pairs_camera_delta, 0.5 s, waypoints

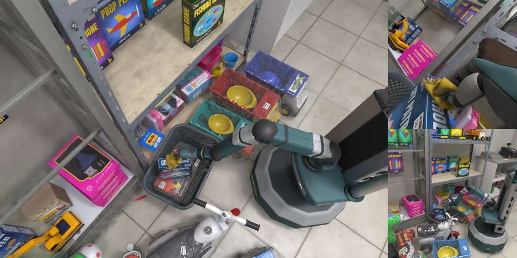R -95 160 1422, -60 28 75, -79 -35 -50, 1, tips 16 30 124, 21 46 124, 5 47 125. Camera 1713, 0 -44 -90

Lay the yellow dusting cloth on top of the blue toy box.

position x=+3 y=-5 z=-9 rotation rx=+0.0 ry=+0.0 rz=+0.1 grip=+78 thumb thumb_x=-1 thumb_y=-32 thumb_z=+0 index index_x=+0 index_y=+49 index_z=+1 middle middle_x=+0 middle_y=+47 middle_z=+0
